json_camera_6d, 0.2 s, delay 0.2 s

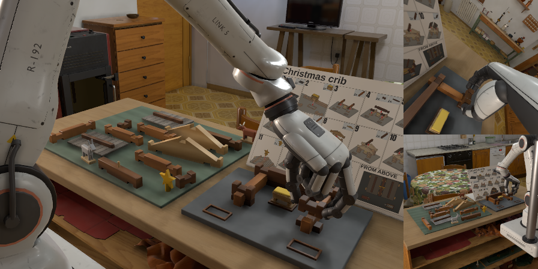R 226 135 767, -2 91 40, 81 25 -54, 47, tips 21 32 176, 34 100 178, 9 100 178, -15 61 79, -31 59 72. Base. Camera 502, 1 -92 -39
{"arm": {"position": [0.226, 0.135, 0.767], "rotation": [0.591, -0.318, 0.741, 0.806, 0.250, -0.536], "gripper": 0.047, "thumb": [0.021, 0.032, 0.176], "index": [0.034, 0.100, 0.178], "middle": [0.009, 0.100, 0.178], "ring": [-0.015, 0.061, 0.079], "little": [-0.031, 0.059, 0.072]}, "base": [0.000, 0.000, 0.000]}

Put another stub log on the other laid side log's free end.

{"arm": {"position": [0.226, 0.138, 0.768], "rotation": [0.584, -0.320, 0.746, 0.812, 0.238, -0.533], "gripper": 0.032, "thumb": [0.022, 0.041, 0.175], "index": [0.034, 0.096, 0.177], "middle": [0.009, 0.096, 0.176], "ring": [-0.015, 0.061, 0.079], "little": [-0.030, 0.059, 0.072]}, "base": [0.000, 0.000, 0.000]}
